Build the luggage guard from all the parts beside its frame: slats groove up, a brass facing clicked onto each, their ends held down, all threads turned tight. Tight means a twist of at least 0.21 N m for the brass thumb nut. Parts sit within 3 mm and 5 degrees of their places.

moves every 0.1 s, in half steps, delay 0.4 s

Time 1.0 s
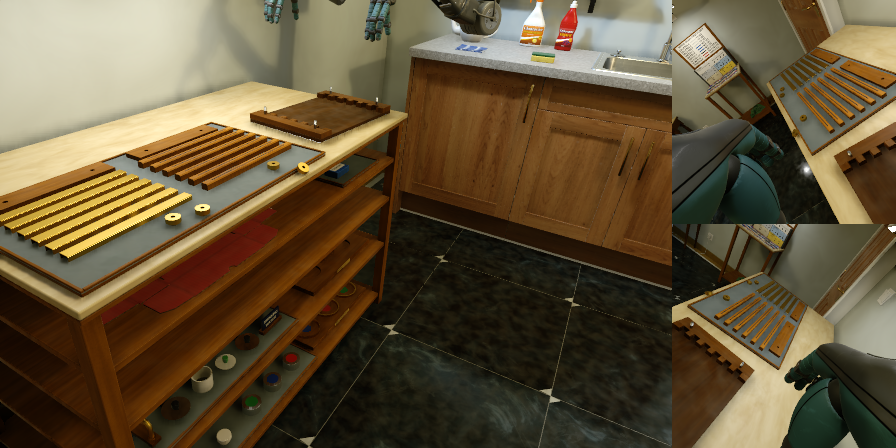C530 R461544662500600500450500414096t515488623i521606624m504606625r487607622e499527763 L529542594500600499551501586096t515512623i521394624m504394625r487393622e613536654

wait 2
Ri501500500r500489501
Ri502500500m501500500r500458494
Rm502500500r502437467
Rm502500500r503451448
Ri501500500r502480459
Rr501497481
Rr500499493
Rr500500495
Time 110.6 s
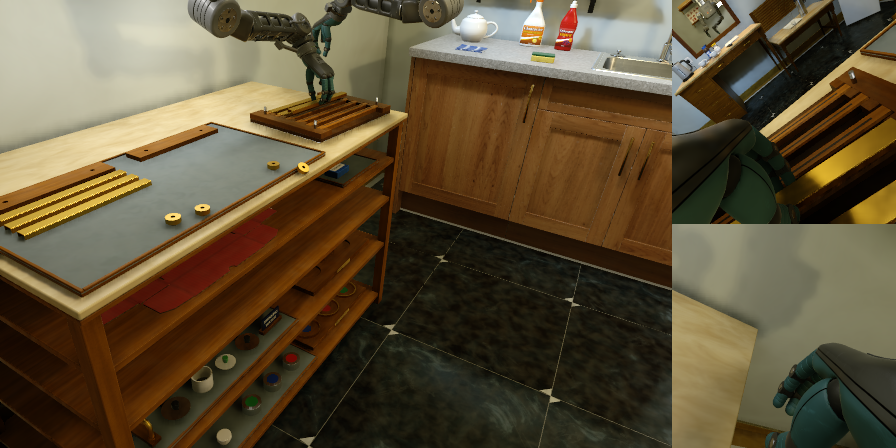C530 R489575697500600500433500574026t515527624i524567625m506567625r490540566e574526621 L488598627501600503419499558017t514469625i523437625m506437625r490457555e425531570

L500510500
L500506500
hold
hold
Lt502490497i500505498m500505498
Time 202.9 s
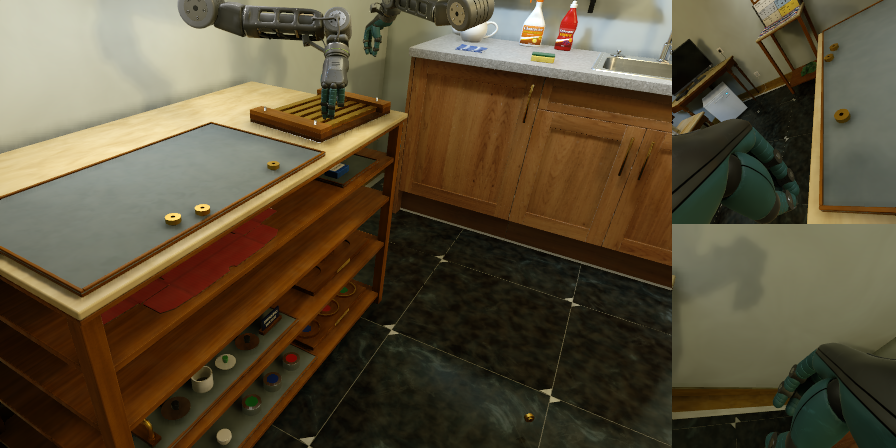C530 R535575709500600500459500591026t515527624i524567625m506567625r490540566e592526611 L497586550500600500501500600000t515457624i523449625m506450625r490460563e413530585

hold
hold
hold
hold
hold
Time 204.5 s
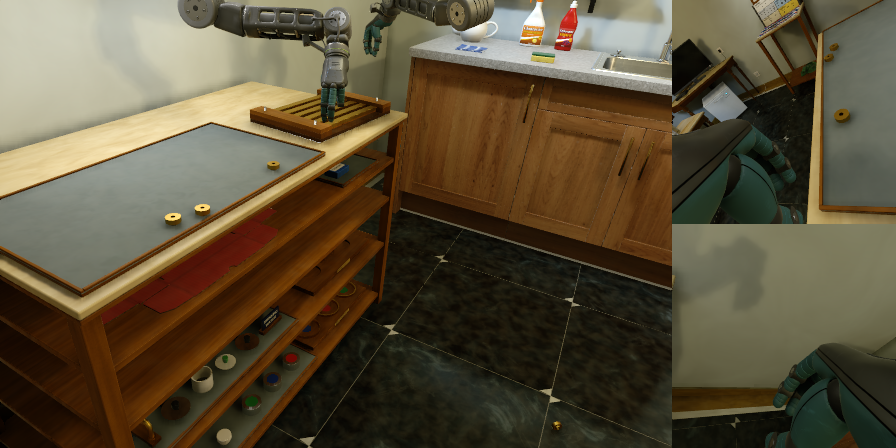C530 R535575709500600500459500591026t515527624i524567625m506567625r490540566e592526611 L497586550500600500501500600040t515481625i525426627m507426627r490460564e413530585

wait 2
L492500513500506500500
L478500530500512500500
L460502557500524500500
L443504578500534500500
L437504591500540500500
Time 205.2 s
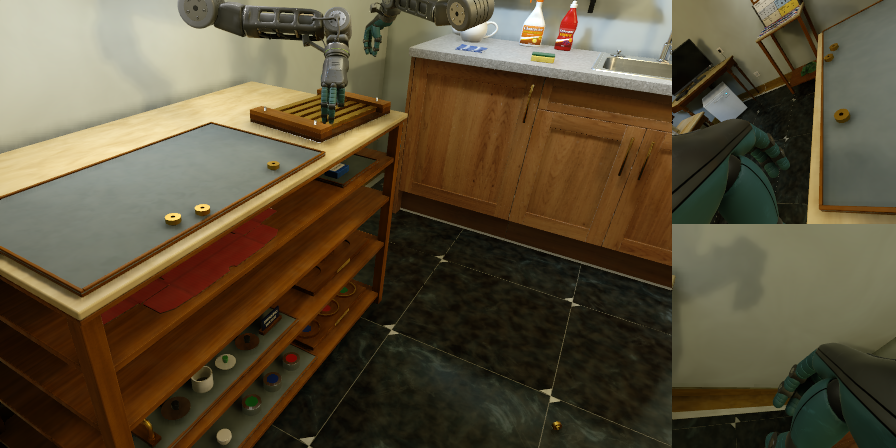C530 R535575709500600500459500591026t515527624i524567625m506567625r490540566e592526611 L497586550500600500501500600064t515493624i524414625m507414625r490460566e413530585

L434502593500540502500
L434502593500540502500
L436504593500540500500
L439510586500538500500
L443520578500534502500
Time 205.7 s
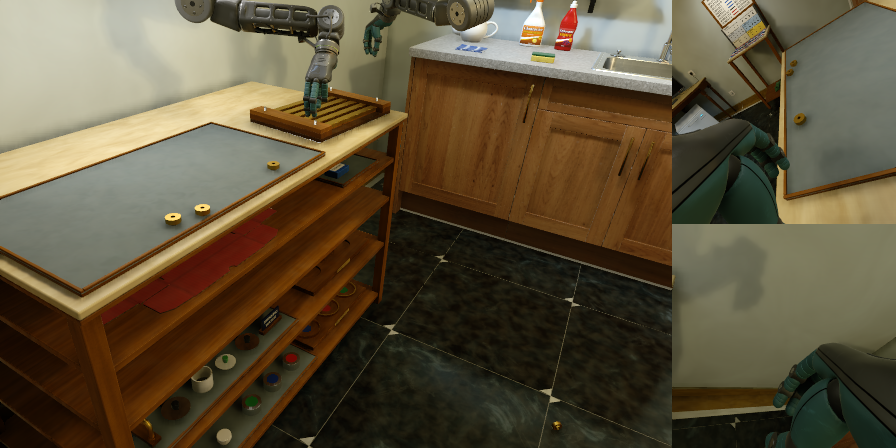C530 R535575709500600500459500591026t515527624i524567625m506567625r490540566e592526611 L486586565501600500524500597064t515493624i524414625m507414625r490460566e408527596

L462532553500524502500
L484538525
L499528504
L502512498
hold
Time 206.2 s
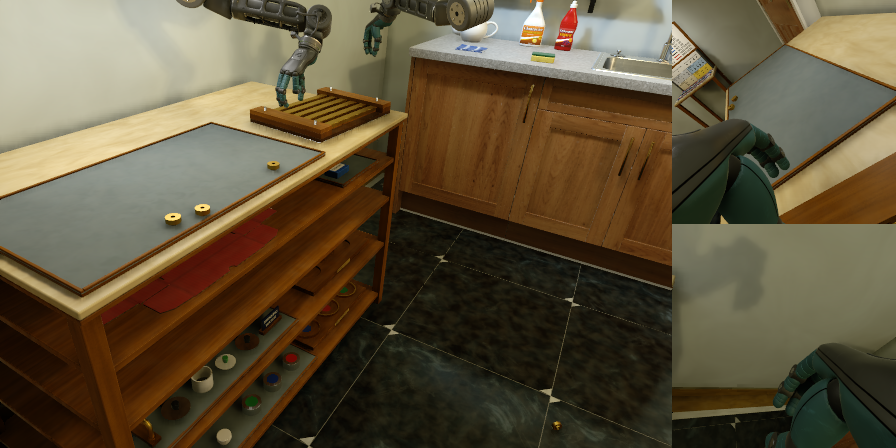C530 R535575709500600500459500591026t515527624i524567625m506567625r490540566e592526611 L470588588500600500555500584064t515493624i524414625m507414625r490460566e402519610

hold
L500500500
hold
L500504500
L502514498502502500500
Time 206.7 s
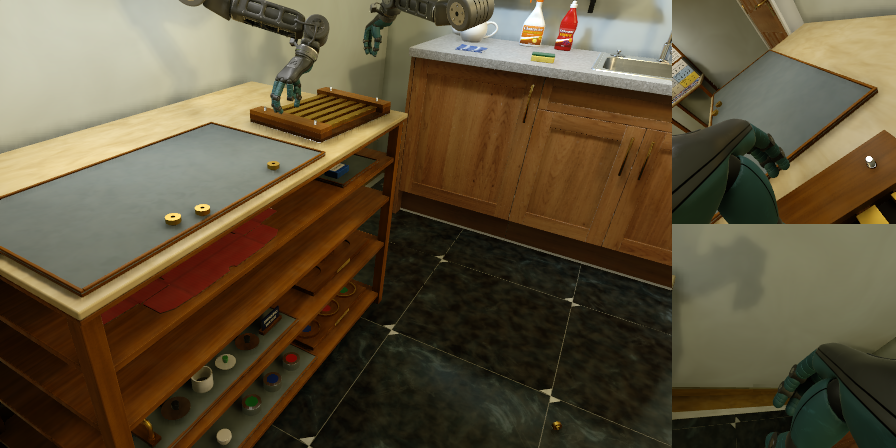C530 R535575709500600500459500591026t515527624i524567625m506567625r490540566e592526611 L468594591500600500559500581064t515493624i524414625m507414625r490460566e402518611

L502524498
L502530498
L500528500
L500522500
L500514500
hold
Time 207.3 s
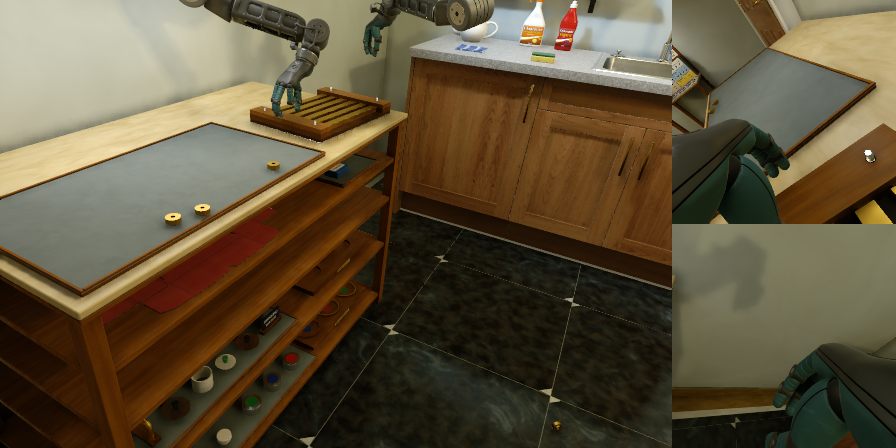C530 R535575709500600500459500591026t515527624i524567625m506567625r490540566e592526611 L468597591500600501559500580064t515493624i524414625m507414625r490460566e403519611

L500502500
hold
hold
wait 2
L500500498
hold
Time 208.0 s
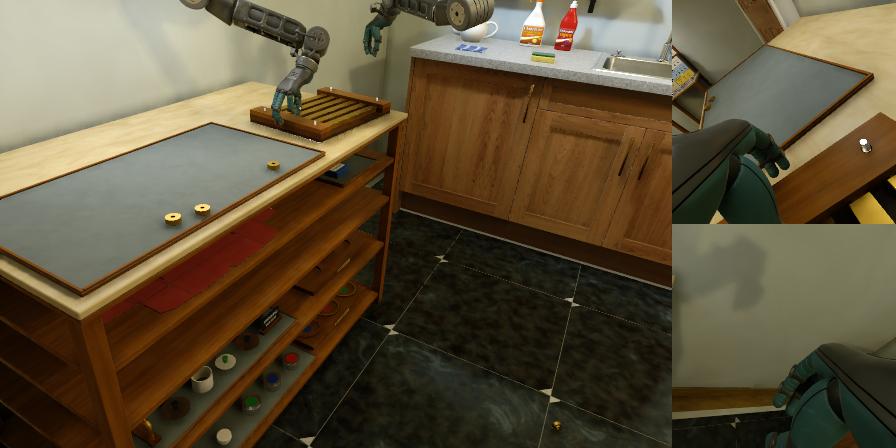C530 R535575709500600500459500591026t515527624i524567625m506567625r490540566e592526611 L468601591500600501559500580064t515493624i524414625m507414625r490460566e405520611

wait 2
Lt500493500i500506500m500505500
hold
Lt500498500i500506500m500505500
Li500505500m500505500
Li500505500m500505500
Li500505500m500505500
Li500505500m500505500
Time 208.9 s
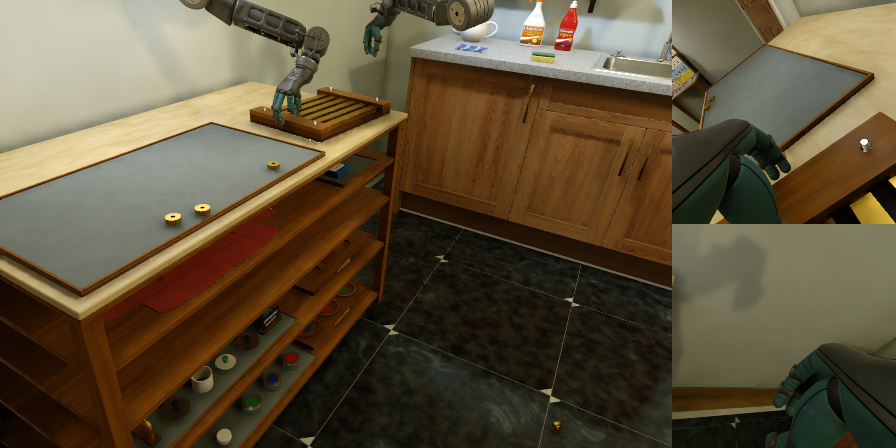C530 R535575709500600500459500591026t515527624i524567625m506567625r490540566e592526611 L468602591500600501559500580056t515489624i524419625m507418625r490460566e405520611

Li500505500m500505500
Li500499500m500505500
Lt500490500i500502500m500502499
Lt501481499i499506499m499504498r500500497
Lt501474497i499510498m499508497
L500498500t501477497i499511498m499510497r500500497
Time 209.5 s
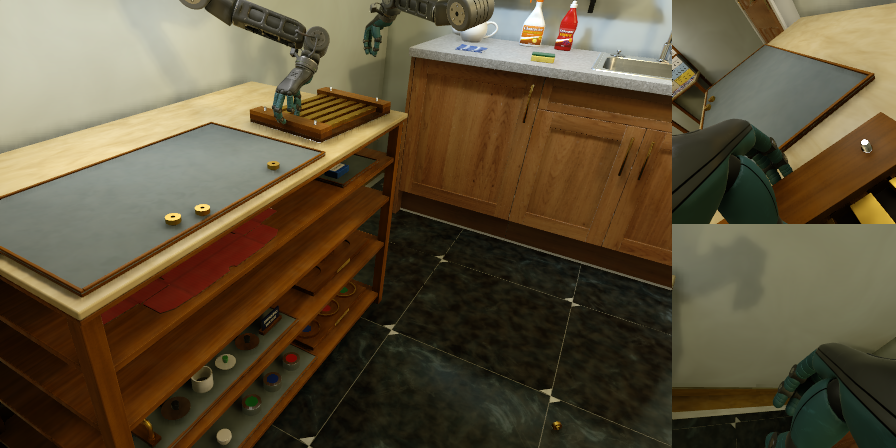C530 R535575709500600500459500591026t515527624i524567625m506567625r490540566e592526611 L468601591500600501559500580050t515491624i524426625m507426625r490460566e405520611

L500492498t502477496i499512498m500512497r500500497
L500484498r500500497
L498478500r500500497
L498476500
L498476500t501476496r500499497
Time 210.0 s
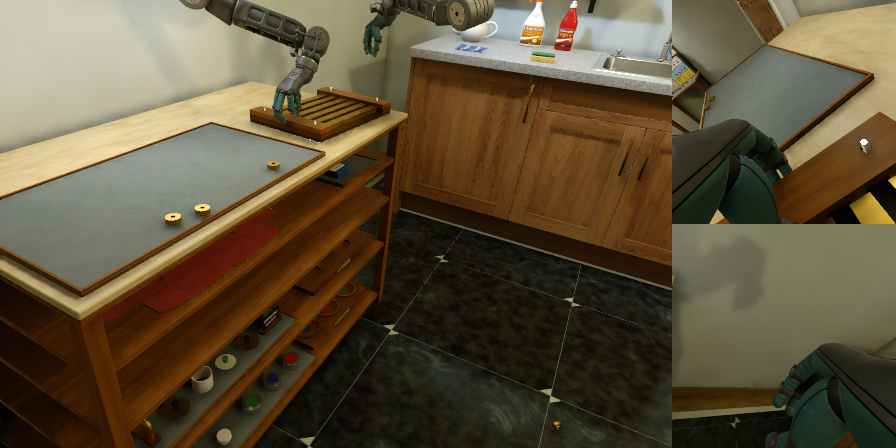C530 R535575709500600500459500591026t515527624i524567625m506567625r490540566e592526611 L468601591500600501559500580047t515488624i524426625m506426625r490460563e405520611

L500474500
L500474500
L500478500r500499499
L500488500
L500496500
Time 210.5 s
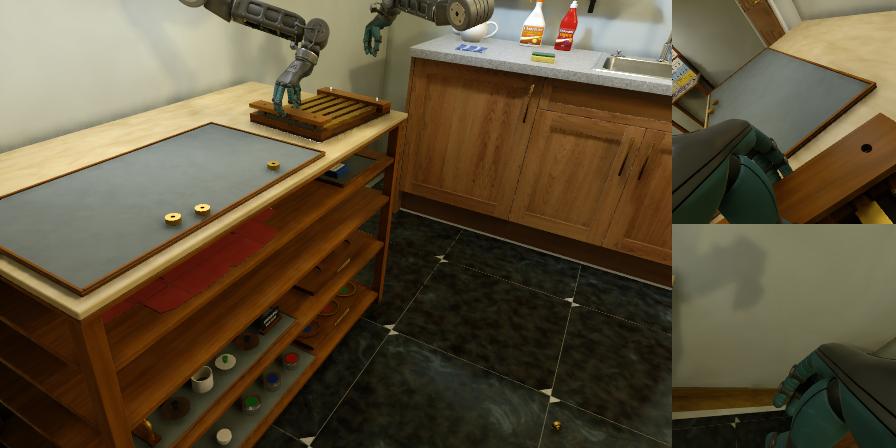C530 R535575709500600500459500591026t515527624i524567625m506567625r490540566e592526611 L468596591500600501559500580046t515488624i524426626m507426625r490459558e403519611

Lr499499499
hold
L501496496
L503490481500498500500
L508486458
L513492425498496498500
L515498403498494498500
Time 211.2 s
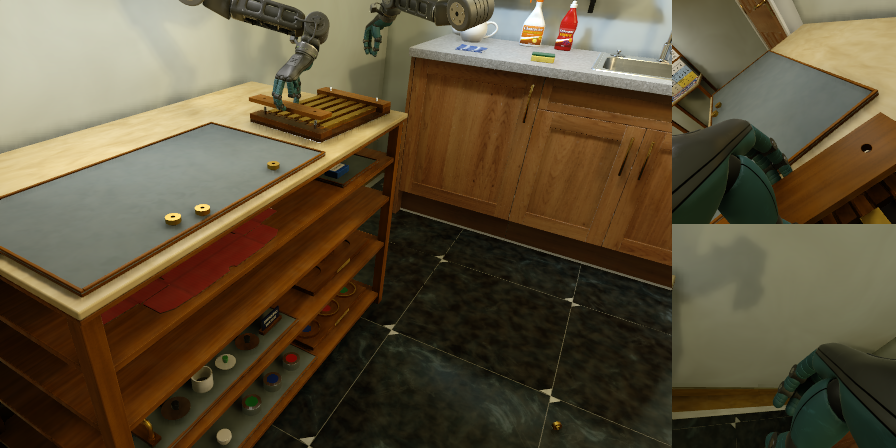C530 R535575709500600500459500591026t515527624i524567625m506567625r490540566e592526611 L468592591500600501559500580046t515488624i524426626m507426625r489457556e402518611

L517500390500494498500
L519500390500494500500
L519500390500494500500
L517502390498494498500
L516506392498494498500
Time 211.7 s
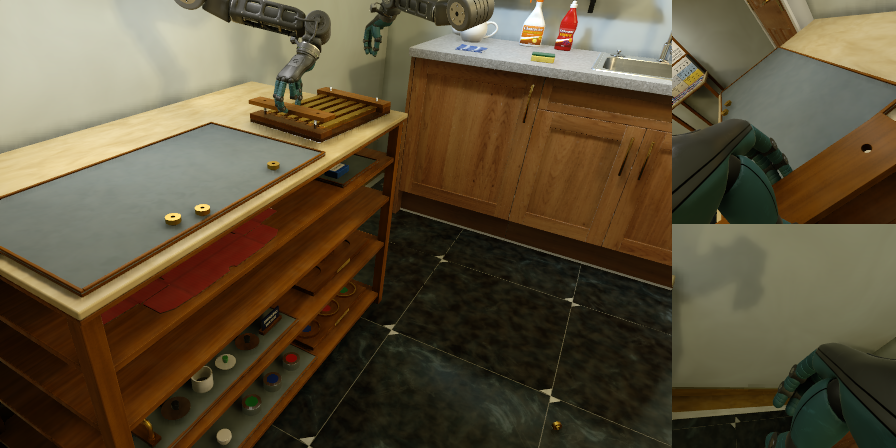C530 R535575709500600500459500591026t515527624i524567625m506567625r490540566e592526611 L470590577501600500557500582046t515488624i524426626m507426625r489457556e403521606

L514514407
L513532437500498498500
L507548469500498498500
L500552490
L500546498
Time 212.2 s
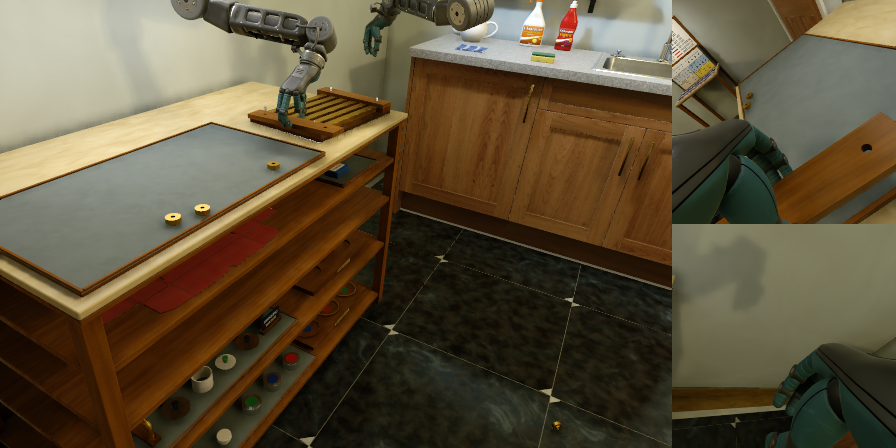C530 R535575709500600500459500591026t515527624i524567625m506567625r490540566e592526611 L475592549501600499553500585046t515488624i524426626m507426625r489457556e408527592

L500532500
L500522500
L500514500
L500510500
hold
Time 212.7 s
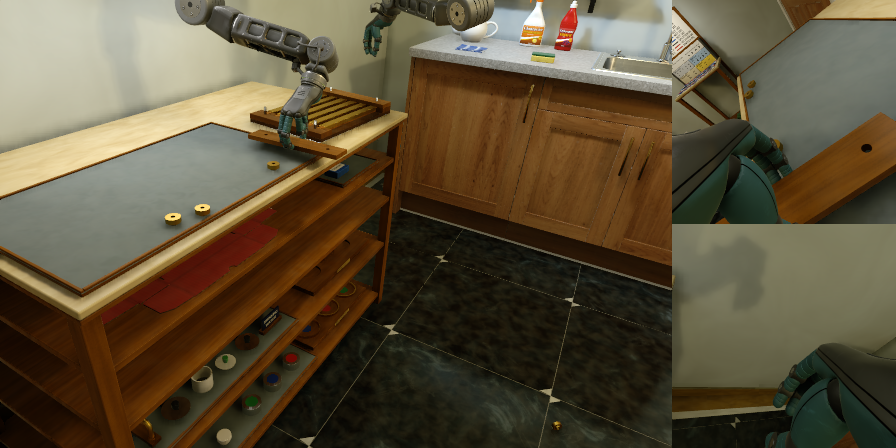C530 R535575709500600500459500591026t515527624i524567625m506567625r490540566e592526611 L476602540502600499551500586046t515488624i524426626m507426625r489457556e412530588

hold
hold
L500500500t501486499i499507499m500507499
Lt500498500i500501500m500501500
Lt500502500i500498500m500498500
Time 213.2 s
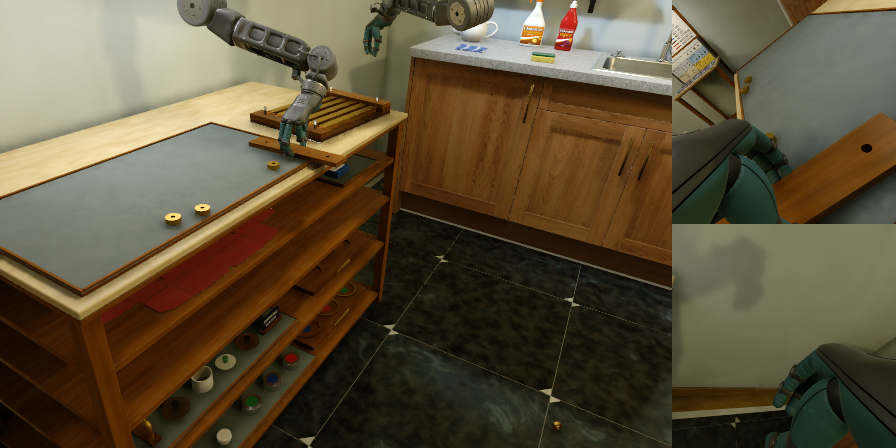C530 R535575709500600500459500591026t515527624i524567625m506567625r490540566e592526611 L476606540502600499551500586046t515488624i524426626m507426625r489457556e413530587

Lt500503500i500496500m500496500
Lt500507500i500489500m500490500r500501502
Lt500508500i500488500m500488500r500501505
Lt500503500r501503506
Lt500499500i500497500m500497500r501502506
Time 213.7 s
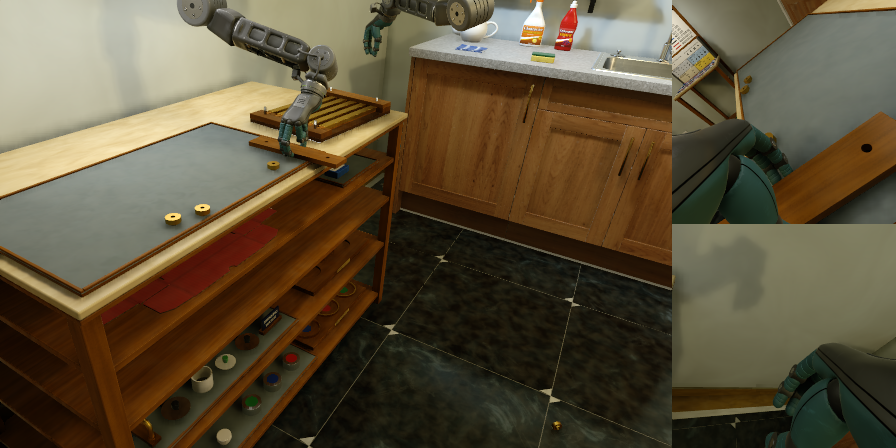C530 R535575709500600500459500591026t515527624i524567625m506567625r490540566e592526611 L476606540502600499551500586051t515490624i524424626m507424626r489457556e413530587

L500492500t500497500r500501505
L500474500
L498452500r500500502
L498428502
L499412506500496500500e481490507
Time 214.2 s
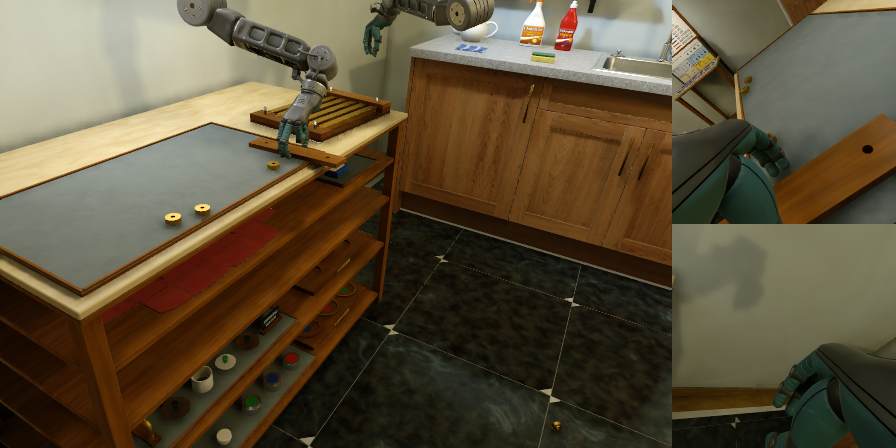C530 R535575709500600500459500591026t515527624i524567625m506567625r490540566e592526611 L476606540502600499551500586068t515495625i524412626m507413626r490460563e413530587

L500408514500486502500
L497418533500472502500
L497440557500452502500
L494464578500438502500
L493484584498430502500
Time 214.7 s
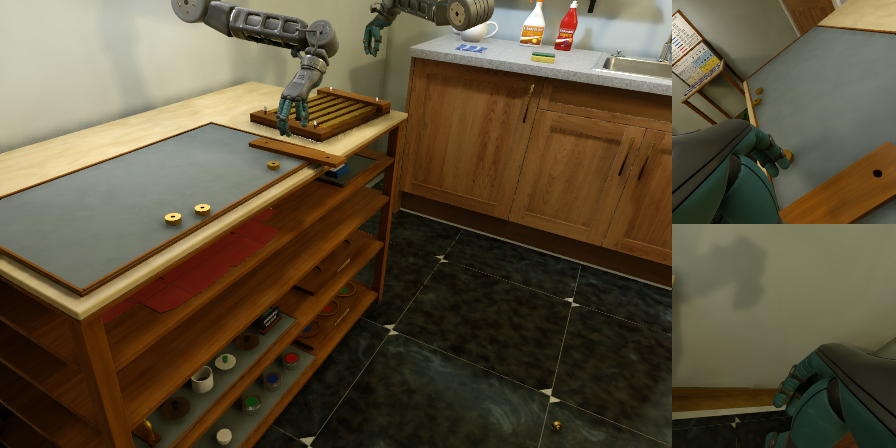C530 R535575709500600500459500591026t515527624i524567625m506567625r490540566e592526611 L476590540502600499550500587066t515494625i524412626m507413626r490460566e409528588

L495492586498428500500
L495496586500428500500
L495496584500430500500
L493496584500430502500e454450477
L493496584500430502500e460452478
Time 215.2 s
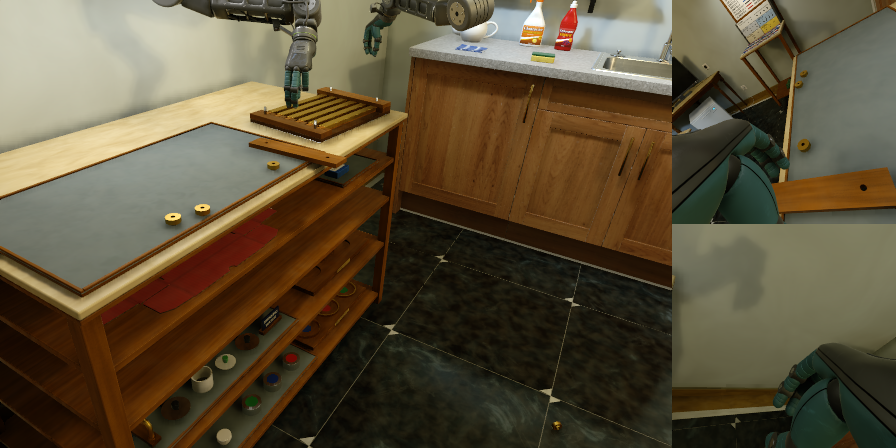C530 R535575709500600500459500591026t515527624i524567625m506567625r490540566e592526611 L475578557501600499503501600066t515494625i524412626m507413626r490460566e394519586

L495496584502430500500e466456475
L495496584502430500500
L495494584500430502500
L495494584500430502500
L495496584500430500500
